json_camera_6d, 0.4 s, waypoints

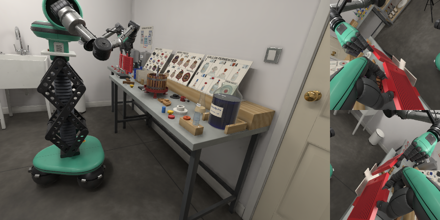R -282 -423 1306, -1 89 46, -58 -38 72, 13, tips 15 28 124, 15 66 125, 6 45 63, -10 43 56, -22 41 51. L -369 -495 1461, 2 93 36, -33 -34 88, 13, tips 15 -26 124, 15 -64 125, 7 -45 63, -10 -43 56, -22 -42 51. Base. Camera 1184, 10 -93 -35
{"right": {"position": [-0.282, -0.423, 1.306], "rotation": [-0.815, 0.255, -0.520, -0.579, -0.377, 0.723], "gripper": 0.013, "thumb": [0.015, 0.028, 0.124], "index": [0.015, 0.066, 0.125], "middle": [0.006, 0.045, 0.063], "ring": [-0.010, 0.043, 0.056], "little": [-0.022, 0.041, 0.051]}, "left": {"position": [-0.369, -0.495, 1.461], "rotation": [-0.944, 0.138, -0.301, -0.331, -0.336, 0.882], "gripper": 0.013, "thumb": [0.015, -0.026, 0.124], "index": [0.015, -0.064, 0.125], "middle": [0.007, -0.045, 0.063], "ring": [-0.010, -0.043, 0.056], "little": [-0.022, -0.042, 0.051]}, "base": [0.000, 0.000, 0.000]}

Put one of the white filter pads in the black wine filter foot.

{"right": {"position": [-0.282, -0.423, 1.306], "rotation": [-0.816, 0.256, -0.519, -0.578, -0.382, 0.721], "gripper": 0.000, "thumb": [0.020, 0.064, 0.109], "index": [0.022, 0.030, 0.107], "middle": [0.006, 0.045, 0.062], "ring": [-0.010, 0.043, 0.056], "little": [-0.021, 0.041, 0.051]}, "left": {"position": [-0.369, -0.495, 1.460], "rotation": [-0.943, 0.139, -0.301, -0.331, -0.332, 0.883], "gripper": 0.000, "thumb": [0.020, -0.064, 0.109], "index": [0.022, -0.028, 0.107], "middle": [0.007, -0.045, 0.063], "ring": [-0.011, -0.043, 0.056], "little": [-0.021, -0.042, 0.051]}, "base": [0.014, -0.109, 0.005]}
